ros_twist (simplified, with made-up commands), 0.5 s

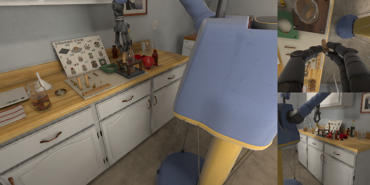R 625 -25 1157, -5 1 -100, -98 18 5, 8, tips 0 -15 176, 15 18 177, -15 13 177. Base. Camera -36 776 1426, 48 -71 -52, -84 -54 -2

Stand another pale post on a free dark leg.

twist: {linear: {x: -0.057, y: -0.224, z: 0.017}, angular: {x: 0.00, y: 0.00, z: 0.00}}
gripper: {position: 0.000}
thumb: {thumb_x: 0.000, thumb_y: 0.000, thumb_z: 0.000}
index: {index_x: 0.000, index_y: -0.002, index_z: -0.001}
middle: {middle_x: 0.000, middle_y: 0.000, middle_z: 0.000}
cmd_vel: {linear: {x: 0.000, y: 0.000}, angular: {z: 0.000}}
